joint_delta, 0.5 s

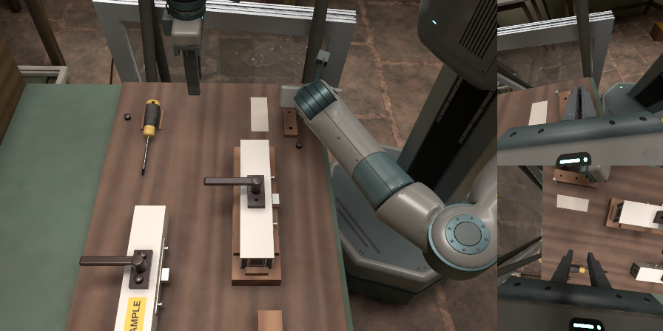R joints 121 26 -127 89 -60 71 77, 661 -183 163, 0 0 -100, 48 88 0, 36. L joints 70 20 -86 110 -78 53 -42, 396 -153 36, -41 -65 -64, -85 53 0, 7. Torso joints 637. Base. Camera 905 453 790, -30 -51 -80, -87 49 2

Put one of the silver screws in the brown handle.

R487570526507459537468500 L622493505498527597569493 T499 B500500500
